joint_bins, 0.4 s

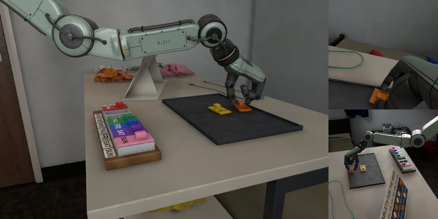R joints 13 42 56 19 -60 1, 845 -74 33, 7 32 -95, 98 -19 0, 14, tips 20 33 148, 21 79 150, 8 52 89, -14 48 79. Torso joints 623. Base. Camera 448 -745 230, 20 94 -29, 98 -22 -3

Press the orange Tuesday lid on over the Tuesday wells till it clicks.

128 128 128 128 128 128 16 128 131 128 128 124 128 128 128 128 128 128 128 128 128 128 128
